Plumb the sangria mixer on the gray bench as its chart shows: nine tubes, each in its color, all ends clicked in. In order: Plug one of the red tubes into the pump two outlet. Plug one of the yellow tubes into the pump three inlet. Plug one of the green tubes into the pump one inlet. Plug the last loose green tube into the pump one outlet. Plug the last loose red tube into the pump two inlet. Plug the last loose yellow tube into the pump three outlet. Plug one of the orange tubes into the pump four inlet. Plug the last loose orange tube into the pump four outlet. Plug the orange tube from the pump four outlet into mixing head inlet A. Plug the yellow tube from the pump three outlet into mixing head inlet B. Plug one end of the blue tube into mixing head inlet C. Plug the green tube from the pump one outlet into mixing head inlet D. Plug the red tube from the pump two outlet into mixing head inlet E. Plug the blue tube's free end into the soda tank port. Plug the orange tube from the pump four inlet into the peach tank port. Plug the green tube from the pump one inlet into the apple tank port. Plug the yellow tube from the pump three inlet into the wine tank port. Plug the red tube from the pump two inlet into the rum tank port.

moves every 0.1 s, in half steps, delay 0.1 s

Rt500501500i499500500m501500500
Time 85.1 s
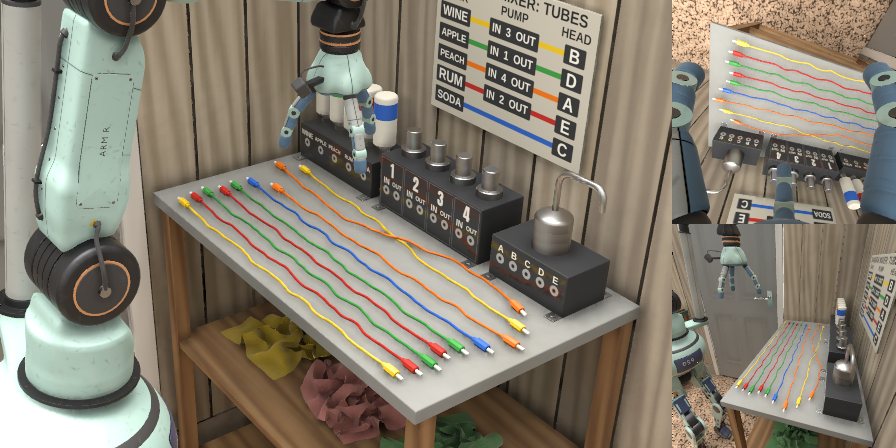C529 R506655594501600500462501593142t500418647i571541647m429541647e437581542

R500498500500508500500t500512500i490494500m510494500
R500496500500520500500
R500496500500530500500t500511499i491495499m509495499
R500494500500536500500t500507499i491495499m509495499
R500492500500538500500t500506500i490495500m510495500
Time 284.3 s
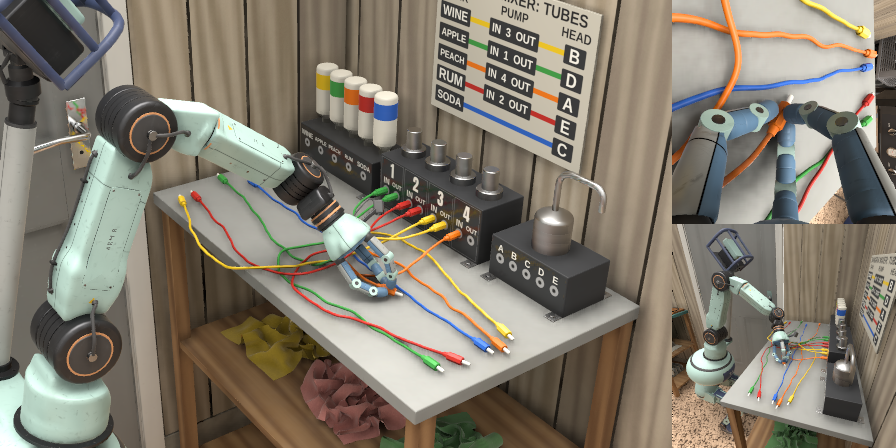C529 R529741631565568467491463407008t500485647i507504644m490509646e426653609

Rt500499500i501501500m499501500
Rt500497500i503502500m497502500
Rt500495499i505503500m496502499
Rt500494499i509505501m493502499
Rt500496500i508505502m495501500
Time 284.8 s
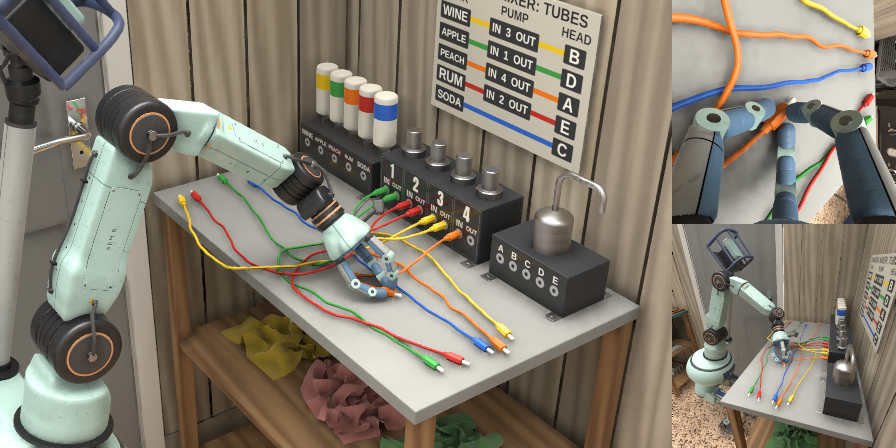C529 R529741631565568467491463407016t500481647i511506644m487511646e426653609

Rm496500501
Ri503502501
R500498500
R500496500
R500488500t500501500
R498480500
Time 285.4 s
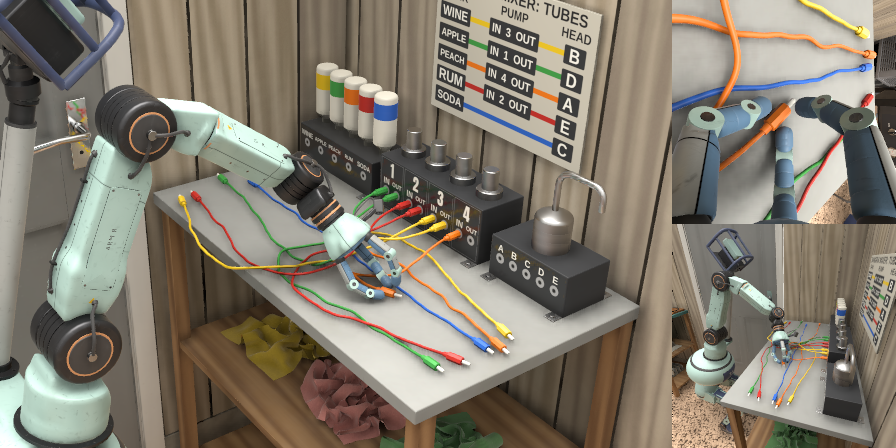C529 R529740631565568467491463407026t500478647i518510646m482511647e426653609

R488480503500494500500
R479486507500488500500
R473486508500486500500
R475488508500488502500
R485492506500492502500
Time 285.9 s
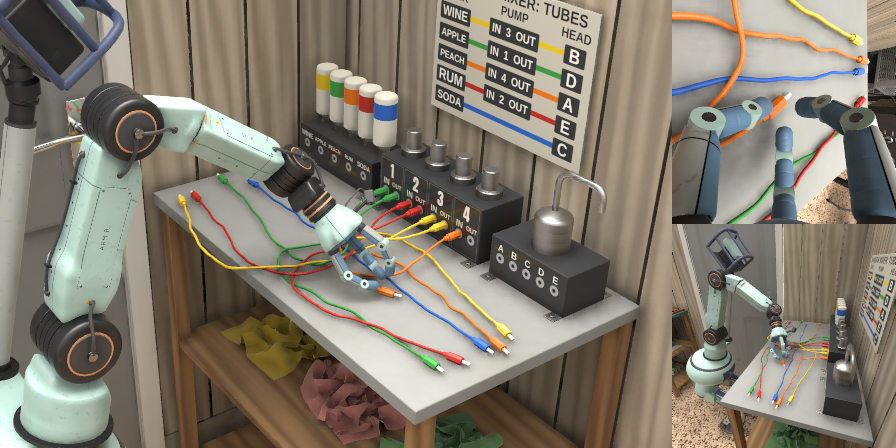C529 R525736633568568471498463407026t500479647i518510646m482511647e421651606

Ri501500500
hold
hold
R510502498500506500500
R518506496500510500500
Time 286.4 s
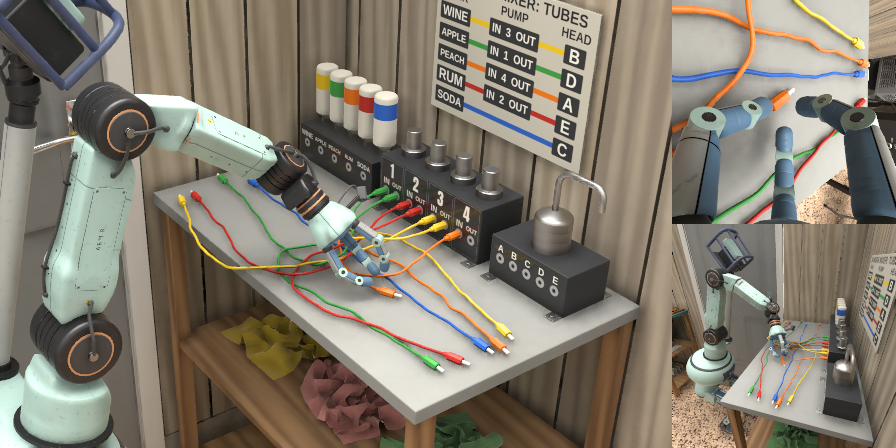C529 R523735633568569474501463407026t500479647i519510646m482511647e419650604

R523512493500510500500
R523516493500510498500
R515518494
R506520499500502500500
R500518498
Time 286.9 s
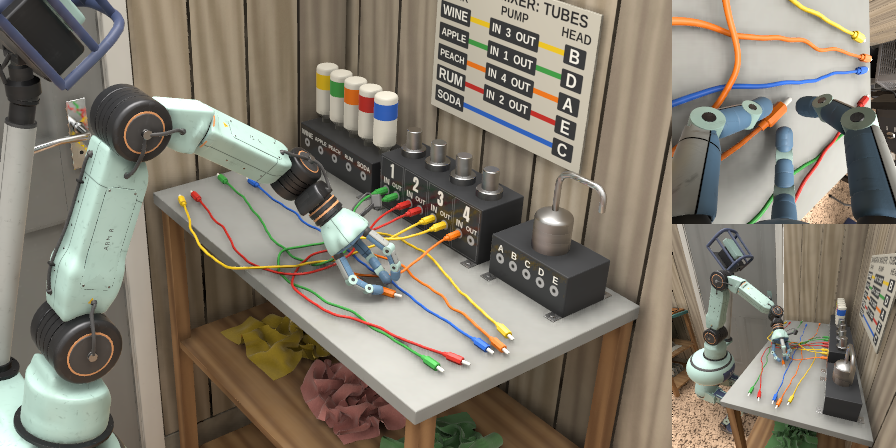C529 R528739632566568468494463407026t500479647i519510646m482511647e425653608

R500516500
R500510500
R500504500t500499500
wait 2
R500504500t500504500i491496500m504497500
R500506500
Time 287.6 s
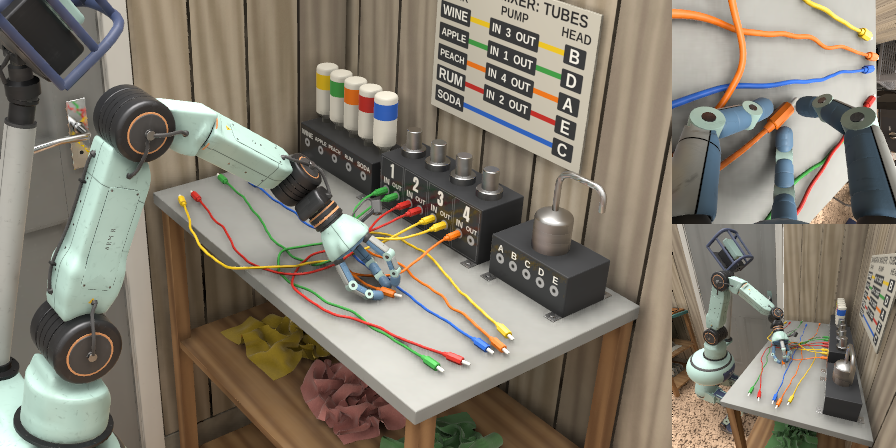C529 R528741632566568469493464407025t500480646i519510646m482511647e426653609

R500508498i496498500m504497500
R500508498t500503501i497498500m504497500
Rt500499500i498499499m502498499
R500508498t500502499i494496497m505496497
Rt500505497i491494494m509493494
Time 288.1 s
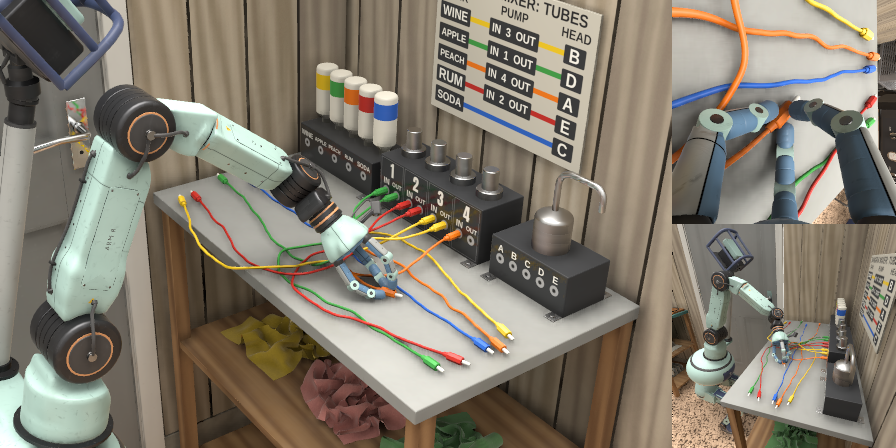C529 R528742632566568469494464407014t500486646i512507647m486509647e426653609

R500508498i491495495m509492494
hold
R500504498t500505498
R500496498m507492496
R500484498
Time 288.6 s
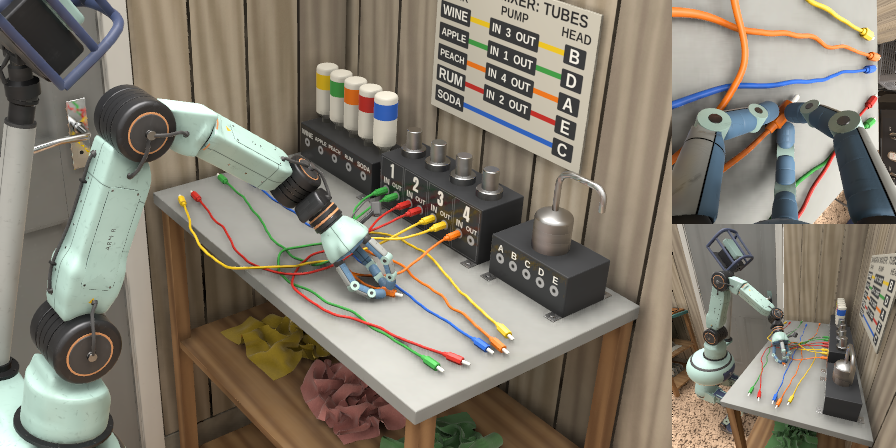C529 R528742632566568469493464407009t500486645i509504645m489509645e426653609

R500472500i496499499m504493497
R500466500t500505498i501501501m502494498
R500468500i502501501
R500476500
R500488500m503493497
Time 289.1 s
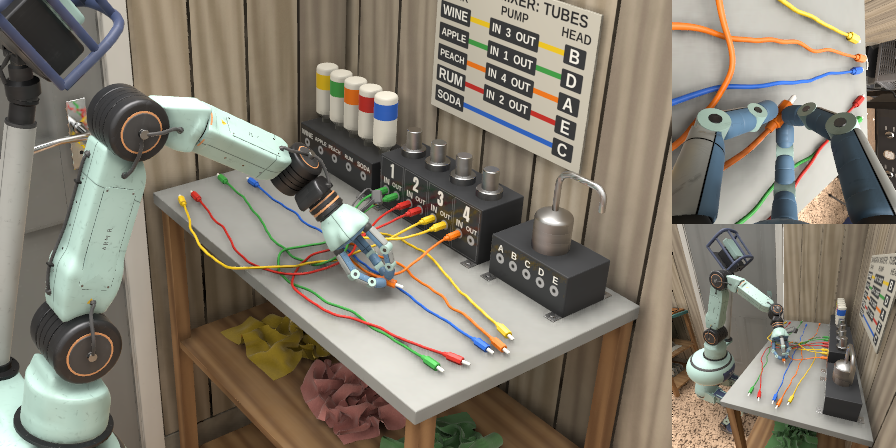C529 R528735631566568468494463407008t500485646i506504644m488508646e423652607

hold
Rt500503499i503501502m500495499
Ri501500500m500496499
R500496502
R502482501502494501500i499500499
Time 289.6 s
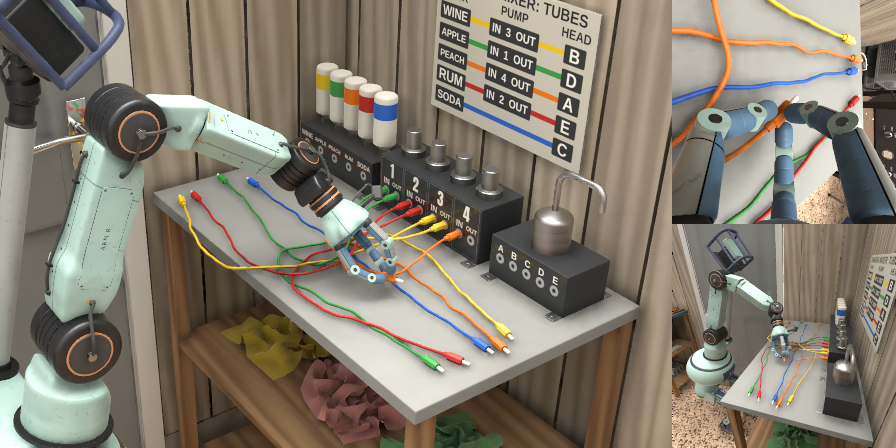C529 R528733631566568468494463407011t500484646i508505645m487507646e423652607

R505466503503488503500
R512462506504482507500
R519468510505478511500
R524476515505474513500
R524484517505472513500
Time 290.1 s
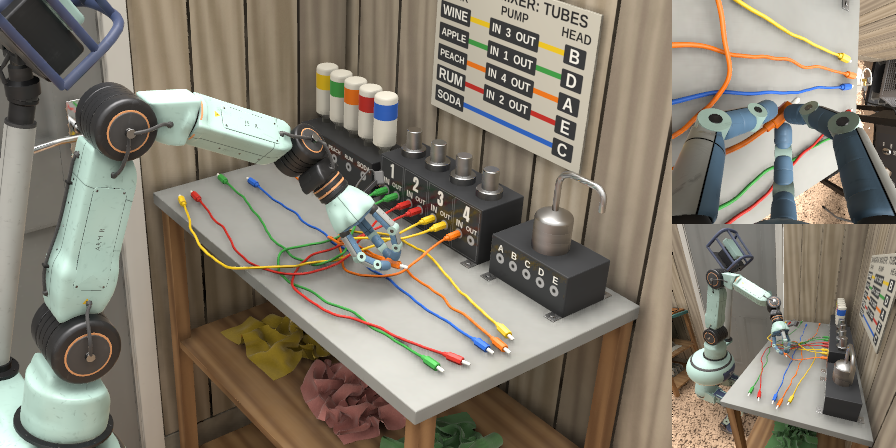C529 R531726633565573478507466406010t500485646i507504644m486507646e420651604

R526490516505470513500
R526494516505470513500m503497498
R528498516503468512500
R529500518502468510500
R531502519501466506500
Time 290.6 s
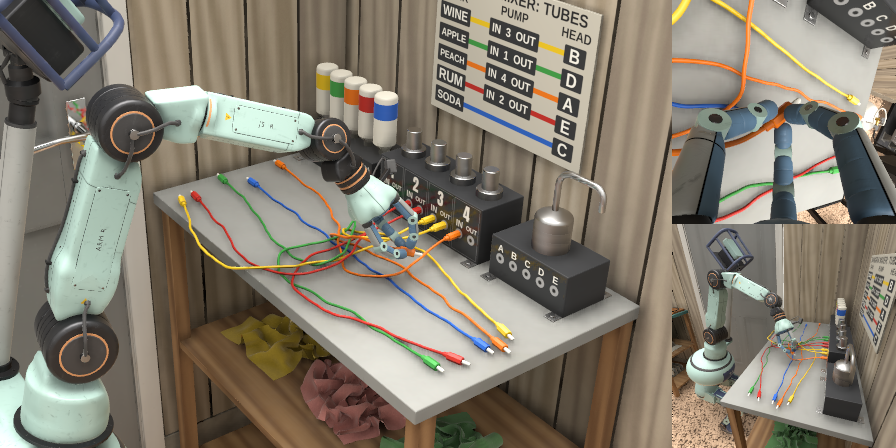C529 R538724638559581498536472411010t500485646i507505644m486507646e423652605

R532504521503464503500
R530506522504464499500
R529506520503464493500t500504498i499499500
R527508518504466489500m503498499
R525510519505468487500t500503498
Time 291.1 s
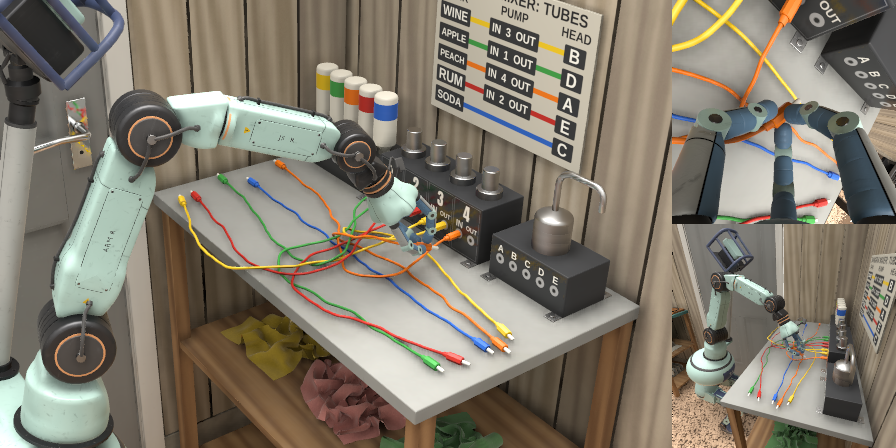C529 R546725644555582518563474427010t500484646i507504644m486507646e431654607

R524510517507472486500t500504498i499499499m504497498
R524510515509474486500t500505498i498499499m505496498
R524512517509478484500t500506497i497498498m506496497
R524514517509480486500i497498498m507495496
R527516518509484488500i498499499m506496497
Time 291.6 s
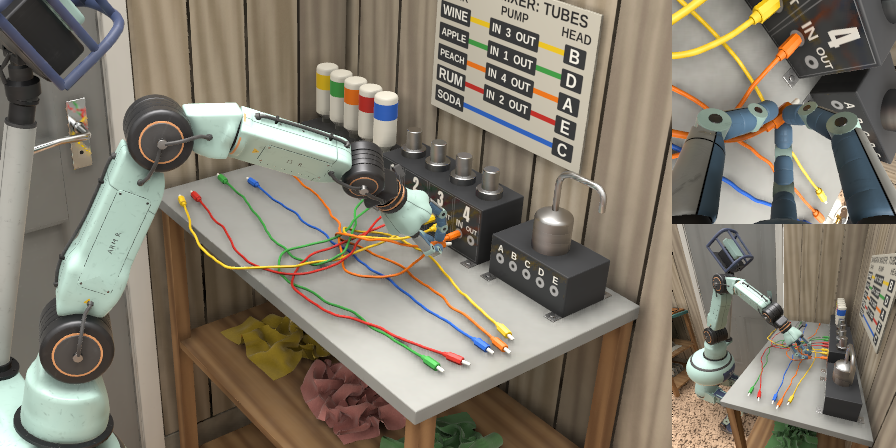C529 R553728649558573537576469443009t500485646i506503644m486507646e436656607

R529516518507488488500t500506497i498499499m507495496
R527516518504490493500t500505498i499500500m506496497
R522514515i501500501m505496498
R512508509501498498500
hold
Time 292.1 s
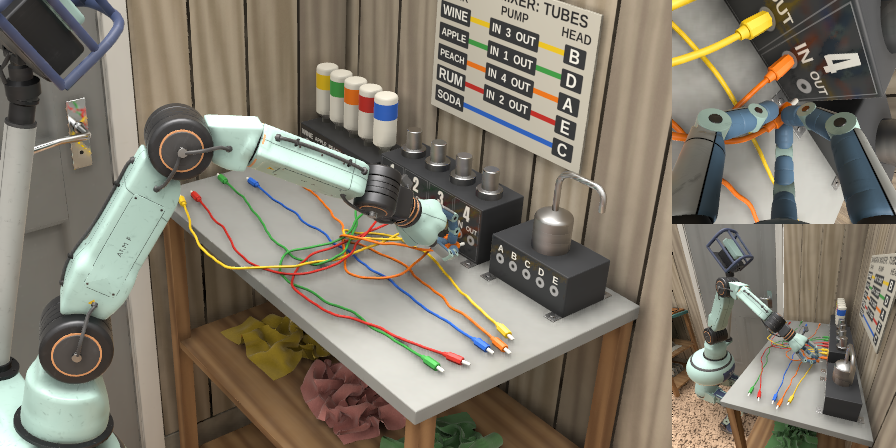C529 R560732654559566547579466449008t500485645i505503643m487508646e443660608

R500500500
Rt500502499i502501501m502497499
hold
Ri501501500
hold
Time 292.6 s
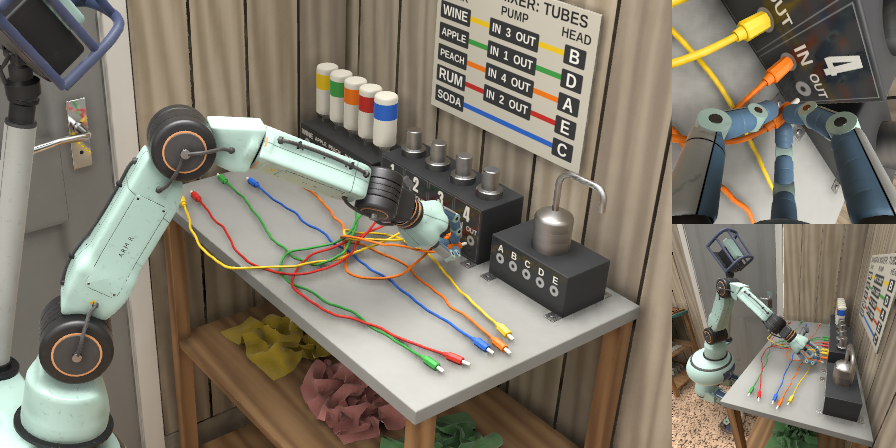C529 R561732655559565547579465449009t500485646i507503644m486508646e444661608

R500500502500498500500
R505498503499488502500
R512496506497480505500
R513500505497484505500
R512500507501494504500
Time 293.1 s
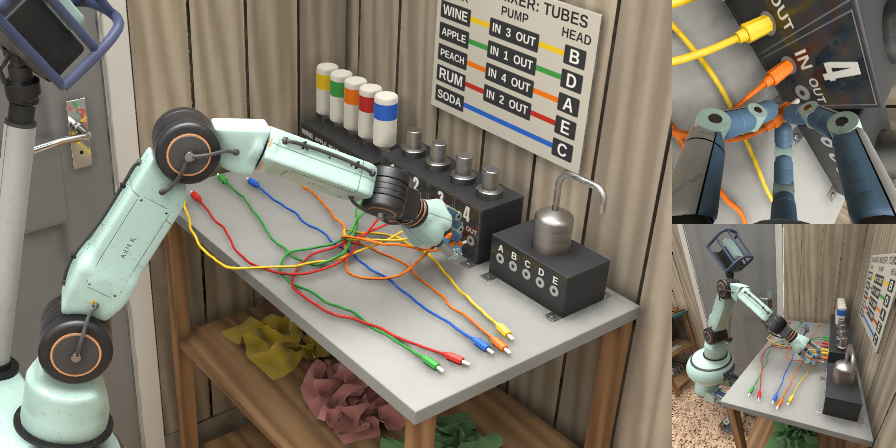C529 R562732655554567551583466456010t500485646i507504644m486507646e446662608

R512500506510498508500
R511500504519500512500
R513500501522500515500
R511500502520500514500t500504498i498499499m505498498
R507502503502500500500t500506497i497499498m506497497
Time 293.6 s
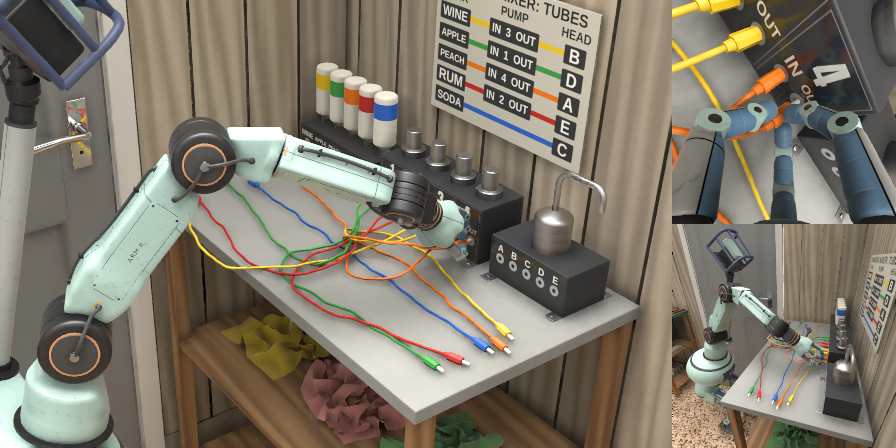C529 R564732657547566559587479455010t500484646i507504644m486507646e452666607

R499500506480500486500t500504499i495497498m507497497
R496498509471500480500t500503499i495497498m506497497
R497500507468500479500t500495503i505503503m497502502
R499502506468500477500t500498501i501501501m501500500
R499500506471500480500t500499502i505503503m498502502
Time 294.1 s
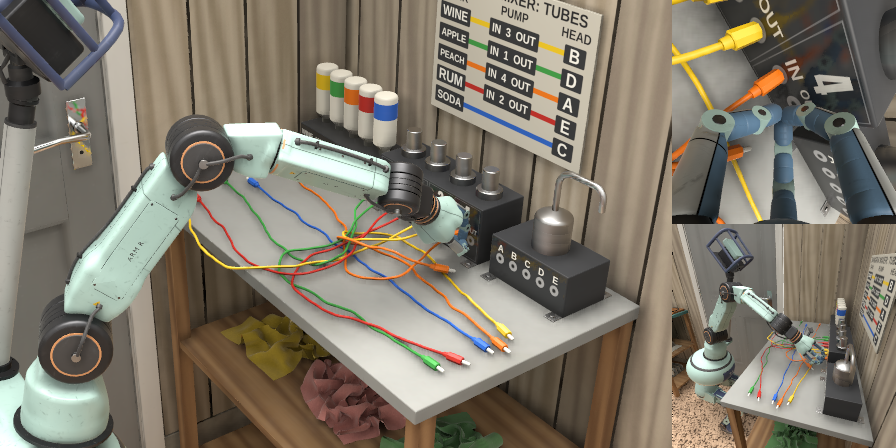C529 R565732658552568552585467459001t500490644i505502643m492504644e450665609

R500500502495500497500t500501500i499500500m501500500
R503500497517500512500t500504499i495497498m505498498
R505500497524500515500t500500501i499500500m500500501
R504498499517500512500t500503499i497498499m503498499
Rt500499500i501501500m500500501
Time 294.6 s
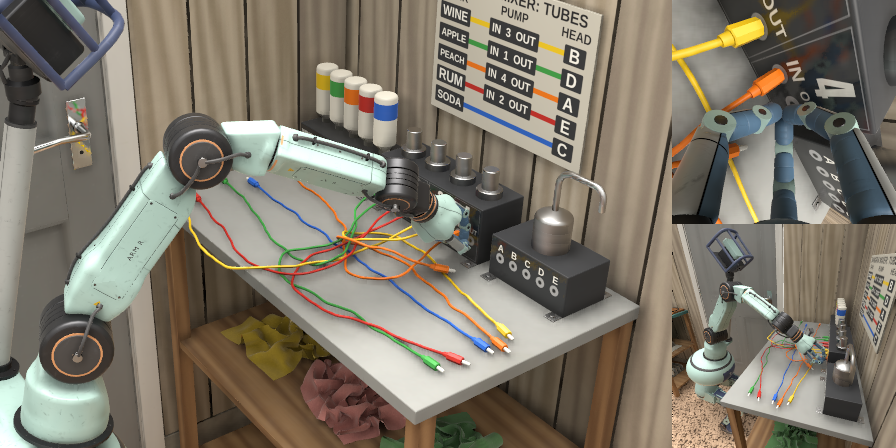C529 R566732658554568549584462460001t500489645i506503645m492504645e450665609

R500500500502500501500t500499501i504502502m498501501
hold
hold
R498500499t500493500i508505500m493505500
R495498497t500491500i509505500m491505500
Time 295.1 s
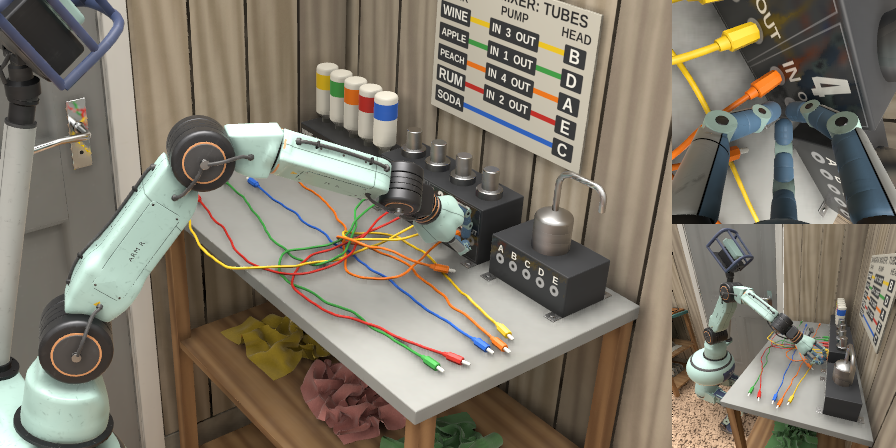C529 R566732658552568551585466459007t500488647i510505647m490505646e451666609

R493494496
R490492492
R485486489
R480480486
R476470483500502500500
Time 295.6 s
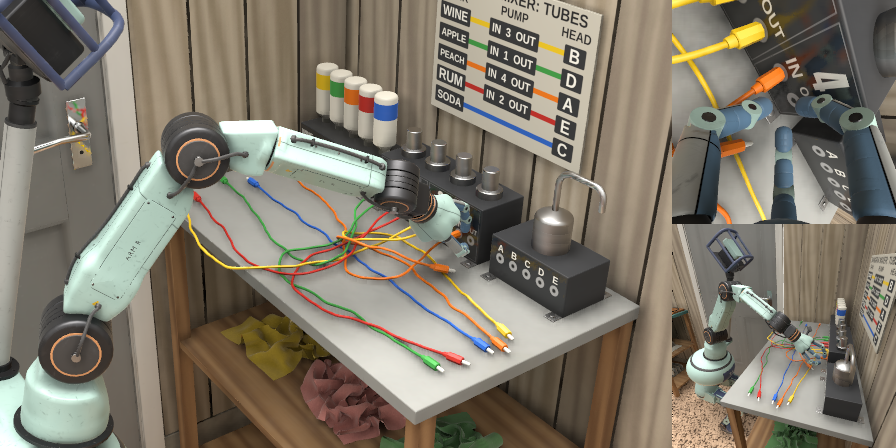C529 R563730657552568551585466459026t500479647i518510647m482510646e448664608

R473462480500504500500
R461454472500508500500
R454454470500512502500
R474480484500516502500
R503514503498516500500
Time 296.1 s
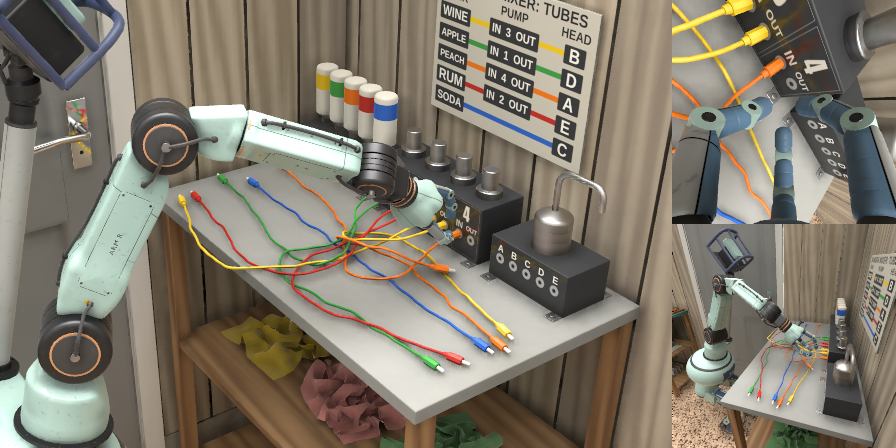C529 R554719650556568548582466454026t500479647i519510647m481510646e436656606

R515532513498510500500
R514534509
R507520504
hold
hold
